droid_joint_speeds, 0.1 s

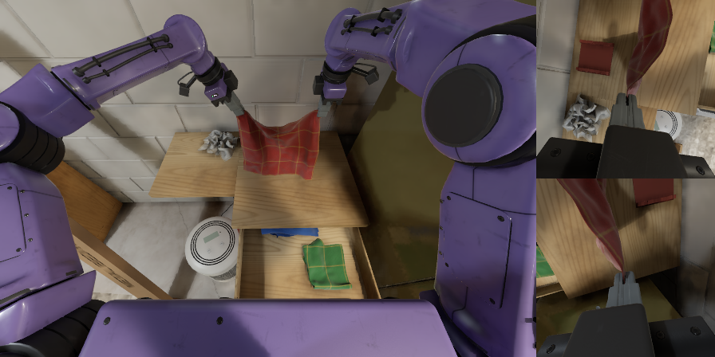R joints 148 -13 -2 74 31 -73 -68, 621 -170 1196, 22 -2 -98, 98 0 22, 2. L joints 119 30 71 74 -32 -82 -30, 620 91 1202, 20 -39 -90, -98 0 -22, 2. Torso joints 823. Base. Head 0 54. Camera 123 0 1529, 58 0 -81, 0 -100 0

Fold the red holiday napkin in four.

[-0.06, 0.06, 0.09, -0.08, -0.32, 0.01, 0.18, 0.94, -0.26, 0.21, 0.22, -0.03, 0.16, 0.22, -0.42, 1.00, -0.006, 0.000, 0.000, 0.00, 0.00, 0.00]
